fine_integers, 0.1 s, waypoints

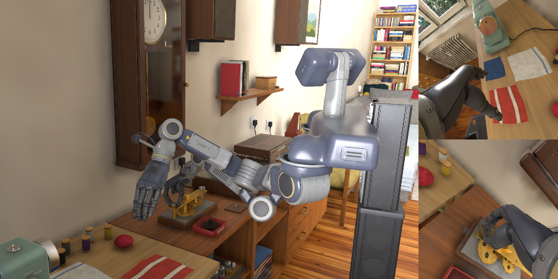R 617 -153 98, 0 0 -100, 100 -7 0, 16, tips 10 30 124, 24 62 125, 7 62 125, -10 43 56, -22 42 51. L 533 211 248, 12 -11 -99, 3 -99 11, 96, tips 15 12 123, 21 -106 124, 4 -106 125, -13 -107 122, -28 -104 102. Base. Camera -1 1128 709, 34 -91 -24, -94 -35 2
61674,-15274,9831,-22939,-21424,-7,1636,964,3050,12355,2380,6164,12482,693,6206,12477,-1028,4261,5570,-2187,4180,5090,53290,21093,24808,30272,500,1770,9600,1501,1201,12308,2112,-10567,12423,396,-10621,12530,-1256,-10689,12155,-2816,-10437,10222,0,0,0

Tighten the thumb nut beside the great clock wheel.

61677,-15295,9831,-24376,-19729,-41,135,2051,5419,11466,2193,5190,12156,527,5259,12026,-1070,4328,5546,-2151,4176,5084,53245,21030,24836,30272,500,1768,9600,1501,1195,12310,2112,-10563,12425,396,-10616,12531,-1257,-10692,12153,-2816,-10436,10223,10,3,2
